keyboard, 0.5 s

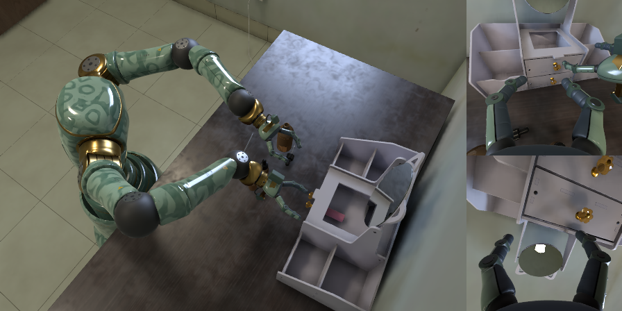R 105 783 301, 83 35 -43, 31 34 89, 72, tips 0 -42 97, 0 41 97. L 92 764 426, 69 31 -66, -69 0 -72, 40, tips 0 26 96, 0 -25 97. Camera 918, -6 87 48, 100 6 0

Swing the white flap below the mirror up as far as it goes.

R> d19 f9 s6
